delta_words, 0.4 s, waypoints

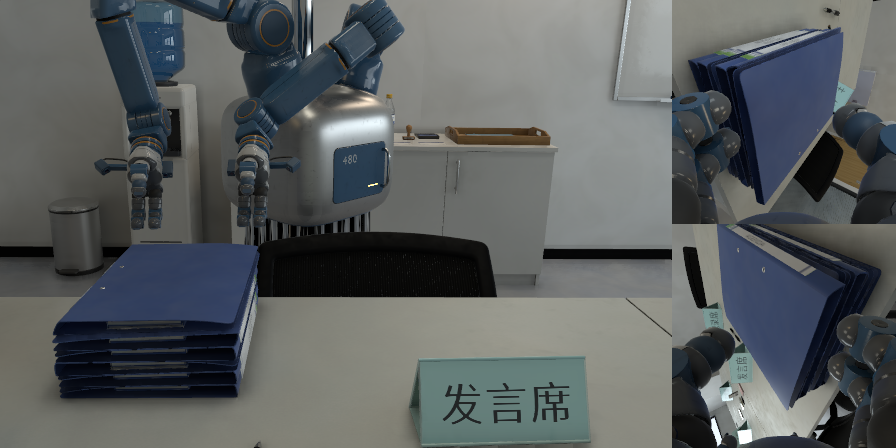R -340 282 1072, 14 57 -81, -10 82 56, 65, tips 0 -44 116, 15 43 117, -16 43 117. L -150 275 1076, 3 56 -83, 2 -83 -56, 65, tips 0 44 116, 15 -43 117, -15 -43 117. Camera 1201, 0 28 96, 100 -2 0

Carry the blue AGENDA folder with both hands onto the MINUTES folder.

R left 12 up 18 away 12 tipaway 3 open 1t500500500i500500500m500500500 L right 11 up 18 away 12 tipaway 4 open 1t500500500i500500500m500501500
